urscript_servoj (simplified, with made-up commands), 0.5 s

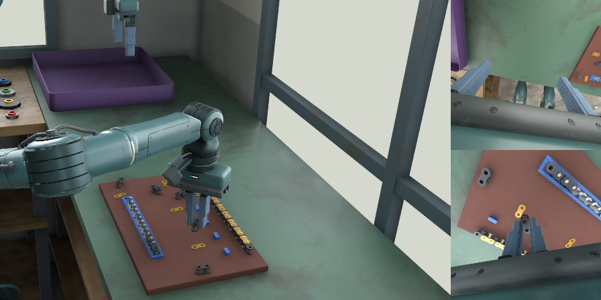R joints 120 49 -120 83 -70 86 -18, 515 -327 70, 0 -1 -100, -72 69 0, 13. L joints 140 23 -127 64 -45 100 -150, 507 202 267, 0 0 -100, 0 -100 0, 110. Torso joints 266. Base. Camera 127 -1281 727, 38 82 -44, 92 -39 7
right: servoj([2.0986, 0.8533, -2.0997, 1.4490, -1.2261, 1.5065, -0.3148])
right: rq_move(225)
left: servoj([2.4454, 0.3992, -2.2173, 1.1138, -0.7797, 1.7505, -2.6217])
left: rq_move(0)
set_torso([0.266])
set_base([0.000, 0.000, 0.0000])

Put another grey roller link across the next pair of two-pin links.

right: servoj([2.1484, 0.9742, -2.0433, 1.8767, -1.2625, 1.5002, -0.7390])
right: rq_move(255)
left: servoj([2.4453, 0.3994, -2.2175, 1.1145, -0.7803, 1.7495, -2.6215])
